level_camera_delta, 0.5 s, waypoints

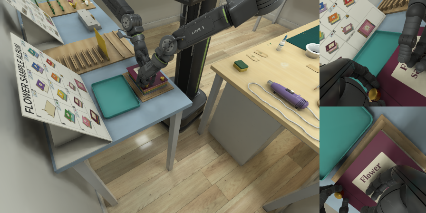R -55 482 629, 49 22 -85, -11 98 19, 18, tips 13 24 105, 20 55 105, 5 55 105, -8 34 56, -18 33 50. L -50 509 550, 2 100 1, 98 -2 21, 20, tips 14 -23 103, 20 -55 104, 6 -56 104, -9 -36 47, -18 -35 43. Base. Camera 1368, 1 77 64, 100 -1 0

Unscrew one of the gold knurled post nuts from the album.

R499504499499500499505t500500500i500500499m500510501r500500500l499500500 L498500495500553503501t500500500i500500500m499501500r500500500l501501501 B500500500
